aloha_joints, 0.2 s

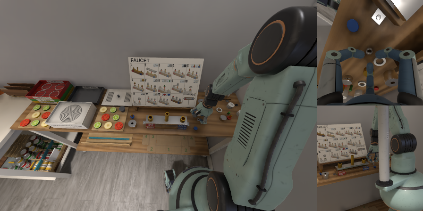R joints 16 26 125 5 23 -20, 360 -110 34, -1 0 -100, 100 -1 -1, 30, tips 0 -23 133, 20 11 133, -20 11 133. Torso joints 289. Base. Camera 43 202 689, 56 -7 -82, -12 -99 0
[0.281, 0.450, 2.188, 0.083, 0.393, -0.344, 0.21, 0.000, -0.023, 0.133, 0.020, 0.011, 0.133, -0.020, 0.011, 0.133, 0.289, 0.000, 0.000, 0.000]

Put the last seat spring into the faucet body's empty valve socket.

[0.279, 0.455, 2.189, 0.080, 0.386, -0.341, 0.21, 0.000, -0.022, 0.132, 0.019, 0.012, 0.132, -0.019, 0.011, 0.133, 0.289, 0.000, 0.000, 0.000]
